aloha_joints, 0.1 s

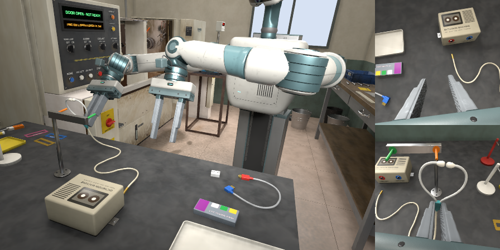R joints 48 76 -45 122 -123 60 46, 637 -420 129, 72 12 -69, 7 -99 -10, 13. L joints 94 -1 -87 94 -109 99 104, 605 -121 147, 41 8 -91, 19 -98 0, 51. Torso joints 666. Base. Camera 1135 270 442, -80 -47 -36, -52 85 5
[1.648, -0.019, -1.518, 1.648, -1.911, 1.732, 1.823, 0.40, 0.839, 1.323, -0.782, 2.137, -2.148, 1.045, 0.806, 0.10, 0.666, 0.000, 0.000, 0.000]

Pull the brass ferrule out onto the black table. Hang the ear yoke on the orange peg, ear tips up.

[1.648, -0.019, -1.518, 1.647, -1.911, 1.732, 1.822, 0.40, 0.797, 1.320, -0.787, 2.104, -2.235, 0.886, 0.697, 0.00, 0.666, 0.000, 0.000, 0.000]
